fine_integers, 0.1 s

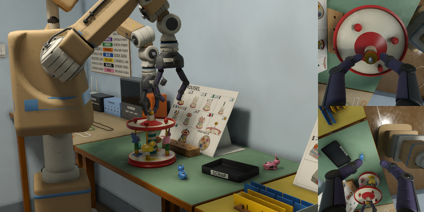R 370 -109 1111, 0 0 -100, -100 4 0, 37, tips 0 -27 145, 0 27 146. L 390 262 995, 0 0 -100, -79 -61 0, 36, tips 0 26 146, 0 -26 147. Base. Camera -39 -1503 1356, 25 95 -18, 96 -26 -3
37039,-10862,111089,-21752,22642,13,3720,0,-2688,14544,0,2692,14620,39040,26217,99512,-28147,13884,47,3596,0,2645,14632,0,-2612,14667,0,0,0

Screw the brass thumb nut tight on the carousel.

37033,-10881,111090,-21753,22644,6,3771,0,-2711,14550,0,2768,14618,38966,26182,99465,-30532,7334,70,3572,0,2655,14631,0,-2679,14666,-3,1,3
